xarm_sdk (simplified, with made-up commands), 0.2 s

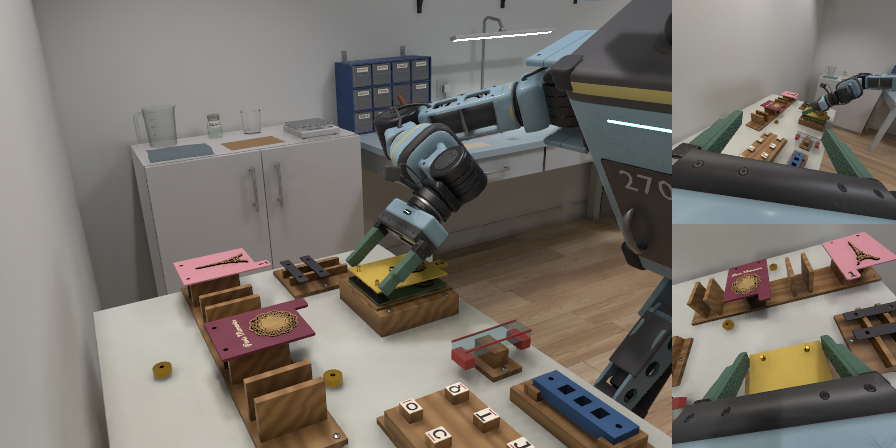R 529 -193 75, 79 0 -62, 1 -100 0, 99. L 432 292 286, 47 -87 -13, -88 -45 -17, 110. Base. Camera 890 516 451, -37 -86 -35, -91 42 -6
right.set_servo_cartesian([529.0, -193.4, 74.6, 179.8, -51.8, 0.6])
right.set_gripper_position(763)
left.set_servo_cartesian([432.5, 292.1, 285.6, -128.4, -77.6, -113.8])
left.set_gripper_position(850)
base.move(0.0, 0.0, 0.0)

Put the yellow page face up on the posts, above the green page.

right.set_servo_cartesian([528.1, -192.6, 71.8, 179.9, -51.7, 0.6])
right.set_gripper_position(685)
left.set_servo_cartesian([432.7, 292.2, 285.4, -128.5, -77.6, -113.7])
base.move(-0.1, -0.2, 0.0)
